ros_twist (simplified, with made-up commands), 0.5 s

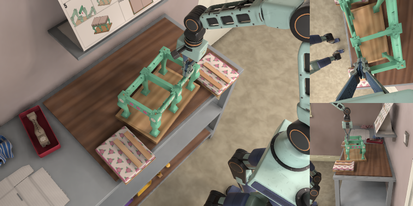R 500 -75 1001, 2 0 -100, 100 -1 2, 0. Base. Camera 203 609 1966, 28 -44 -85, -82 -57 2

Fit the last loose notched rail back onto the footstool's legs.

twist: {linear: {x: -0.001, y: 0.001, z: -0.025}, angular: {x: 0.00, y: 0.00, z: 0.00}}
gripper: {position: 0.000}
cmd_vel: {linear: {x: 0.000, y: 0.000}, angular: {z: 0.000}}
